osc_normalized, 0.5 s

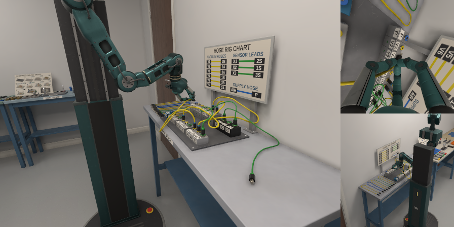R -14 492 1011, -17 68 -71, 12 73 67, 2, tips 0 -10 152, 7 4 150, -9 5 151. Base. Camera 870 56 1230, -90 31 -30, 34 94 -6

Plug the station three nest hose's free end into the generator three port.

[0.020, 0.023, 0.078, 0.164, -0.370, 0.368, 1.00, 0.000, 0.013, -0.008, -0.012, -0.005, -0.008, 0.011, -0.007, -0.003, 0.000, 0.000, 0.000]
